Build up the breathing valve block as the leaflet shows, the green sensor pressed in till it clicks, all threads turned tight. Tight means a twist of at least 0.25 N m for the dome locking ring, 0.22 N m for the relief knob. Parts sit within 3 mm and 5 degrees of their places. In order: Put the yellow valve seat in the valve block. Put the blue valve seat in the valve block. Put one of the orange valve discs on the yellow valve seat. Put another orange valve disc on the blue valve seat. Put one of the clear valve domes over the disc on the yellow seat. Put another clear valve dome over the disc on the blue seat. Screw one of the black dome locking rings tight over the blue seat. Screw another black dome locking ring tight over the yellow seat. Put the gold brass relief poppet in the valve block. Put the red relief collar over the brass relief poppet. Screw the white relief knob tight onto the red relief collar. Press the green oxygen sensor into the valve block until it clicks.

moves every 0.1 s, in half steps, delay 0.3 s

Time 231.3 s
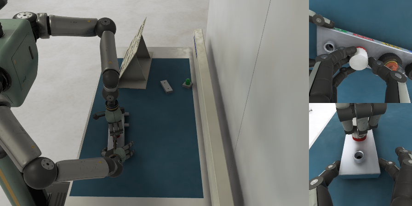C541 R447791501492550586600500509073t500452645i523577645m500542646r477577645e404703403 L445779523500600500481500598034t500523644i523484644m500471647r477485644e436677588

L500496500500616500500
L500498500500614500500
L500496500500612500500e502466477
L497496501500614500500
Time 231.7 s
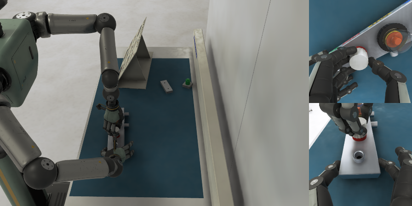C541 R447791501492550586600500509073t500452645i523577645m500542646r477577645e404703403 L446779523500600500562500578034t500523644i523484644m500471647r477485644e437670585

L497498501500616500500
L497496501500614500500e498468470
L497496501500614500500
L497496501500612500500e498486487
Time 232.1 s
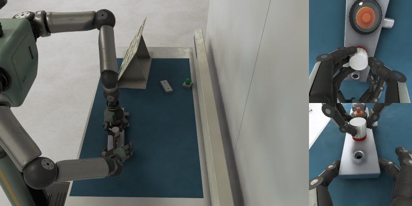C541 R447791501492550586600500509073t500452645i523577645m500542646r477577645e404703403 L446779522500600500600500505034t500523644i523484644m500471647r477485644e437663581

L497496503500614500500e500504500
L499496504500614500500
L499496504500612500500t500478492r500506498e500498500
L499496504498612499500e500502500
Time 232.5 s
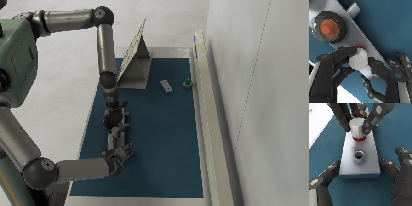C541 R447791501492550586600500509073t500452645i523577645m500542646r477577645e404703403 L446780522499600500569500428034t500523644i523484644m500471647r477485644e437658576

L499496504498602499500e501504504
L501496504500588500500
L501496504500580500500e500500500
L501498504498580499500e500504500
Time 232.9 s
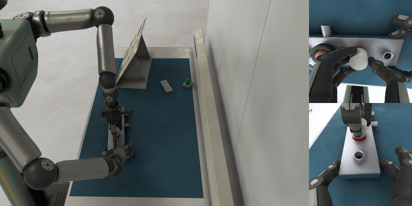C541 R447791501492550586600500509073t500452645i523577645m500542646r477577645e404703403 L445779521499600500493500400034t500523644i523484644m500471647r477485644e436658576

L501496504498580499500
L501496503500580500500
L503496503501582498500t500478491i500507498m500523493r500501499
L504496501498578499500
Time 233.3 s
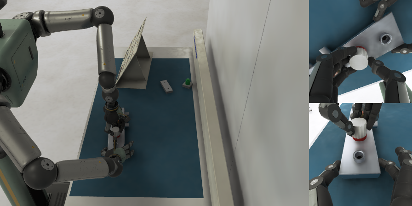C541 R447791501493550586600500508073t500452645i523577645m500542646r477577645e404703403 L445780522499600500437500422033t500523644i523484644m500472647r477488644e436657576

L504498499498550499500i500510497r500496501
hold
L503496499i500511496r500493502
L503496499500504500500
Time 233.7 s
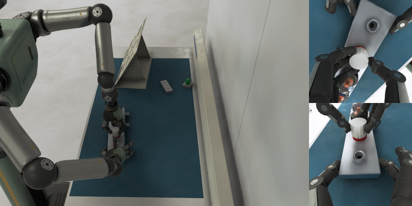C541 R447791501493550586600500508073t500452645i523577645m500543646r477577645e404703403 L445780522500600500406500465033t500523644i523482645m500472647r477493642e436653573

hold
Li500510496r500497501
L502498501499504497500t500476490i500511496m500524493r500499501
L502498501498512499500t500474488i500512495m500525492r500501500
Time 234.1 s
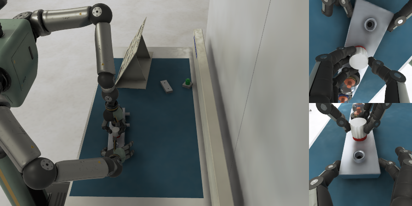C541 R447791501493550586600500508073t500452645i523577645m500542646r477577645e403703402 L445780522499600500405500469033t500523644i523482645m500472647r477490643e436652572

L502496501498520499500
L502496501500522500500r500499500
L501496498500522500500
L501496498498516499500
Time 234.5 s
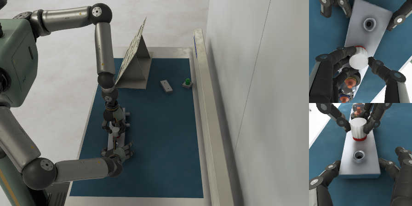C541 R447791501493550586600500508073t500452645i523577645m500542646r477577645e403703402 L445780522500600500404500473033t500523644i523483645m500472647r477490642e436652572

hold
Li500514494m500526491r500498501
Li500515494
Rt500527495m500458489 Lt500480492i500511496m500520495
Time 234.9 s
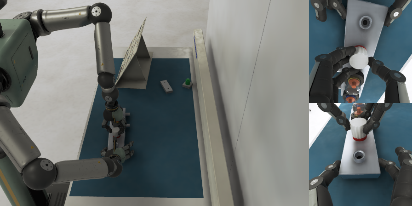C541 R447791501493550586600500507073t500452645i523577645m500542646r477577645e403703402 L445780522500600501401500484033t500522644i523481645m500472647r477491642e435651571

Rt500509500m500485499 Lt500493498i500504499m500507499r500499500
R496496505t500499500m500500501 Lt500501500i500499500m500499500r500500499
L501496498r500499500
Rt500499500m500499500 Li500499500
Rm500499499 Lt500500499i500499500m500499500r500498501
Rt500496500i500503499m500502499r500503499 Lt500502500i500497500m500497500r500495501
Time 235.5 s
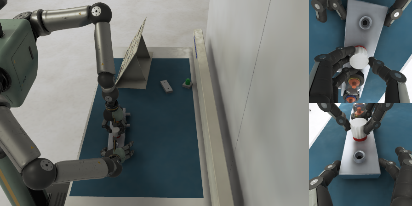C541 R447791501493550586600500508077t500450645i523577645m500545647r477577645e403703402 L445779522500600500401500485036t500524644i523480645m500470648r477490642e435651571

Rt500490500i500510495m500508500r500510495 Lt500507500i500491500m500494499r500486502
Rt500490500i500516491m500512500r500514493 L498496499t500512500i500488501m500492499r500475503
R500498500i500516490m500509500r500514492 L497488501t500510500m500495499r500477502
Ri500514490m500504500r500512492 L497478501t500505501i500494501m500499500r500488502
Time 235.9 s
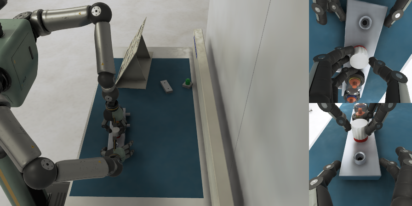C541 R447791501492550586600500509081t500448645i523579645m500547646r477579644e404703402 L445779522500600500401500486040t500526644i523478645m500468647r477488643e435651571

Rt500499499i500510493r500511492 L497474501m500502500r500497501
Rt500501499i500506495m500499500r500508493 L497474503m500503500
Ri500503497 L497484503
Rt500502500i500502498 Lm500502500
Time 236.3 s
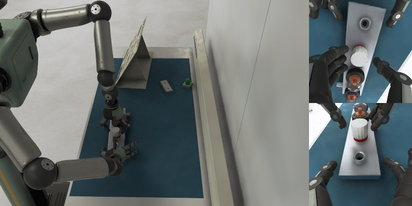C541 R447791501492550586600500509100t500439646i523597633m500557646r477595635e404703403 L445776522500600500401500485055t500536645i523467646m500463647r477465646e435649571

Rt500502500
Rr500502498
Rr500505496 Li500499500r500499500
Lt500506502i500489502m500494502r500489502
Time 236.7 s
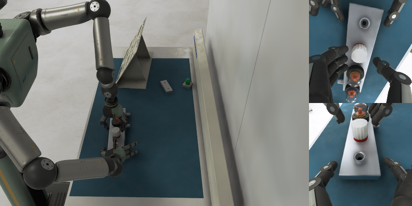C541 R447791501492550586600500509097t500441645i523602629m500556646r477598633e404703403 L445774522500600500401500485052t500536645i523467646m500466647r477466646e434647572

Rr500503497 Lt500519503i500471502m500481503r500468501
Rr500503497 Lt500528502i500452494m500469501r500453495
Rr500503497 Lt500531499i500451487m500468498r500452487
Li500461482m500478497r500464483
Lt500515497i500480488r500481488
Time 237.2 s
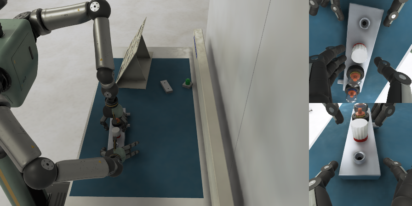C541 R447791501492550586600500509096t500442645i523602629m500556646r477600631e404703403 L445774522500600500401500485065t500541647i523455649m500459649r477453649e434647572

Lt500509498i500489492r500489491
Lt500505498i500494495r500494495
R497496501r500504496 L499496502t500500499m500501500r500496497
R497484501 L502486505t500495499m500505499
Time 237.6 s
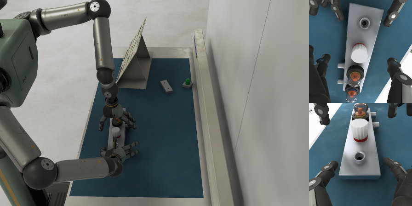C541 R447791501492550586600500509096t500442645i523602629m500556646r477600632e404703403 L445774522500600500401500485126t500570647i523403634m500427647r477404634e434647572

R497468501 L509476512501498498500t500493499m500508499
R497446501498502499500 L529470527502486494500t500491499m500510499
R498424499496506501500 L550468543504474489500t500490500m500510500
R500406494490512503500e482448460 L567474556505466485500t500491500m500510500
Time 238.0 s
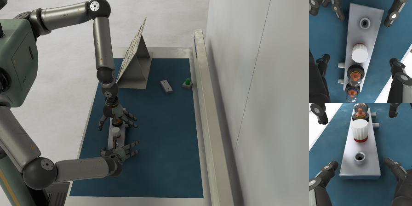C541 R447790501492550586600500509096t500442645i523602629m500556646r477600632e403702402 L446773522500600500401500485126t500572646i523400631m500429647r477397629e434646573

R502396482486516504500e476438455 L575482563505464485500t500493500m500510500
R508404458484520503500e466440454 L580488567504462482500t500494500m500511500
R517426436484522503500e460448458 L583490566503460480500t500494500m500511500e503516533
R523460417487522502500e460462464 L578496566503462480500t500493499m500511500e506530538
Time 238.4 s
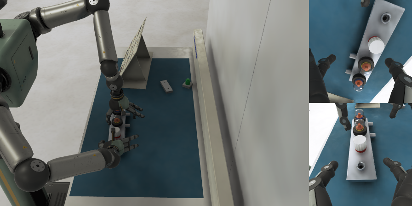C541 R448772499498554584600502502096t500442645i523602629m500556646r477600632e398691392 L458766532508600504406509466100t500560645i523400632m500443647r477397629e433642579

R527486406489520502500e459474471 L577498564502462482500t500492499m500512500e507542541
R530498398489522502500e460480475 L580498567501462479500t500492500m500512500e505550546
R531502401489524500500e463482478 L580500569499462478500t500492500m500506500e504550544
R527512408490522499500 L577500570497462478500t500491500m500505500e501540534
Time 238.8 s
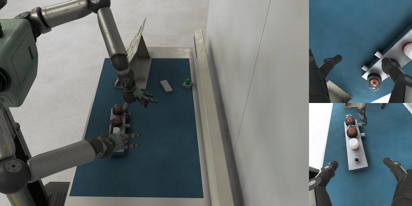C541 R451759486509563578599502487096t500442645i523602629m500556646r477600632e391683385 L474765544518598509420520444082t500554645i523400632m500454646r477397629e433644585

R523522419492520499500 L574500571497464478500t500491500m500504500e499542532
R515520441494514500500 L571500570495466477500t500491500e497538531
R508514467496510499500 L571500574496464475500t500495500e499534521
R503506486 L569500575494466475500t500492499i500498499m500513497r500502502e498526516
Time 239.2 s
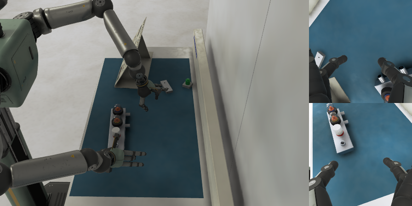C541 R459761464521568570596501470096t500442645i523602629m500556646r477600632e382679380 L493765559529594516443530423063t500546645i523400632m500464647r477397629e434654595

L566500577492466474500t500499500i500497497m500501500r500501500
L562498582492466474500t500497500i500498498
L558500587490466473500t500498500r500499499
L551502588489468473500r500498498
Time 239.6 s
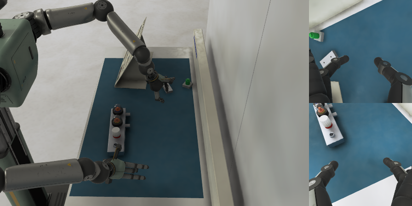C541 R461764455526570566593500463096t500442645i523602629m500556646r477600632e379679378 L509765574540589521471534411050t500538645i523400631m500470646r477397629e433660601

Re508502503 L548502591489470473500t500498500e487542536
L543504594489470473500m500499500r500496496e485548537
L540508595487470472500r500497497e485544529
L539514594485472471500r500497498e489540519
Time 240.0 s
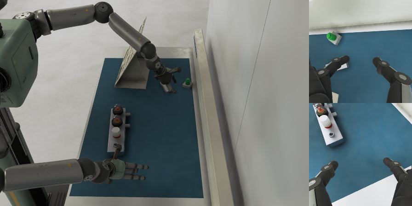C541 R461764455527570566593500463096t500442645i523602629m500556646r477600632e379679378 L523765593550582527502530405048t500535645i523398629m500469646r477400632e432666606

L539520594485472471500
L534526582486474474500r500496496
L530526570487478476500r500498498
L519526547490486481500
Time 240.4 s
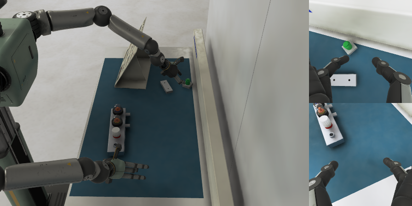C541 R461764455527570566593500463096t500442645i523602629m500556646r477600632e379679378 L533767614559574531528517406048t500534645i523398629m500468646r477401632e429674614

L510518527494492487500
L502506511
L497500503499498497500
L496498499
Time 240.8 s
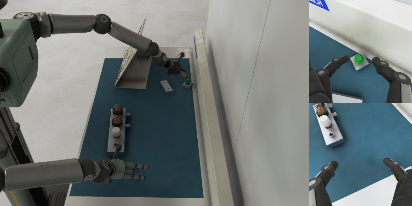C541 R461764455527570566593500463096t500442645i523602629m500556646r477600632e379679378 L540773629565567535545502411048t500534645i523398629m500468646r477398629e427685613

hold
hold
L499508502
L503518503
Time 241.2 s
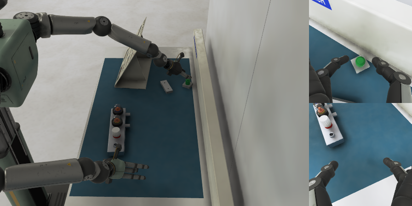C541 R461764455527570566593500463096t500442645i523602629m500556646r477600632e379679378 L541774631567566536547500412048t500534645i523398629m500468646r477398629e427687612

L506530502
L504538501
L502538501
L498532499
